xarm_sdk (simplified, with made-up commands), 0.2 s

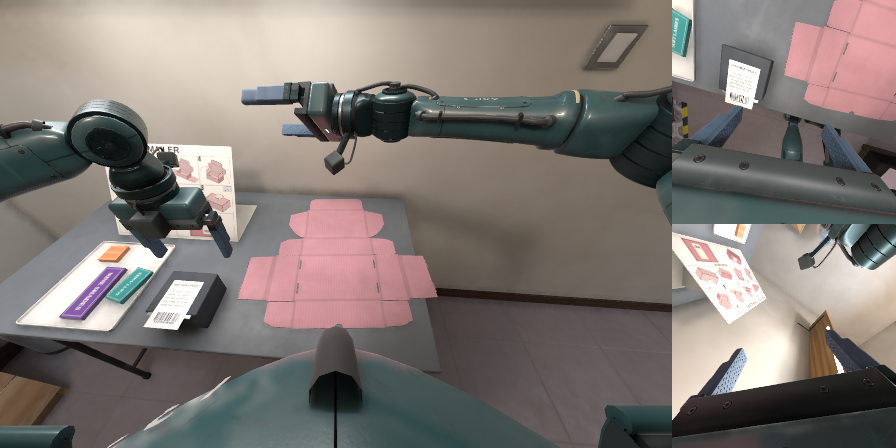R 528 112 427, 29 95 -10, -69 27 67, 110. L 369 256 252, 0 0 -100, 0 -100 0, 110. Base. Head 0 44. Camera 111 0 565, 72 0 -69, 0 -100 0
right.set_servo_cartesian([528.0, 112.0, 427.4, 98.1, 47.1, 169.3])
right.set_gripper_position(850)
left.set_servo_cartesian([368.9, 256.2, 252.4, 180.0, 0.0, 0.0])
left.set_gripper_position(850)
base.move(0.0, 0.0, 0.0)
head.move(-0.1, 44.0)

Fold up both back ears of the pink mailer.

right.set_servo_cartesian([587.8, 75.1, 392.6, 100.6, 23.0, 150.4])
left.set_servo_cartesian([368.8, 256.3, 251.9, 180.0, 0.0, 0.0])
